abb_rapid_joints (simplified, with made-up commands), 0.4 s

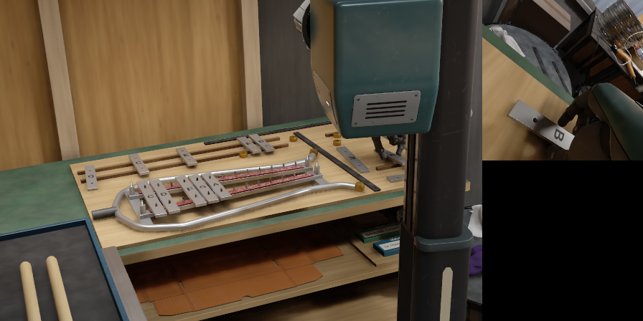R joints -47 6 75 103 7 -103 94, -183 -542 28, -8 8 -99, -97 -22 6, 15, tips 15 26 124, 16 69 125, 6 43 74, -10 40 66, -22 39 60. Torso joints 776. Base. Camera 329 1115 692, -7 -93 -37, -99 10 -5
MoveAbsJ [-47.3,5.8,74.7,102.7,6.9,-102.6,94.5], v10, fine, tool0;
g_MoveTo 15.0;
Set_thumb [15.0,25.9,124.1];
Set_index [15.6,68.5,124.9];
Set_middle [6.1,43.3,73.6];
Set_ring [-9.9,40.2,66.3];
Set_little [-21.5,39.2,59.9];
Set_torso [775.9];
Set_base [0.0,0.0,0.0];

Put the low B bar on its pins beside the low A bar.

g_MoveTo 8.2;
Set_thumb [15.1,31.0,123.3];
Set_index [14.9,64.1,124.2];
Set_middle [5.8,43.2,73.4];
Set_ring [-9.9,40.3,65.6];
Set_little [-21.4,39.2,60.0];
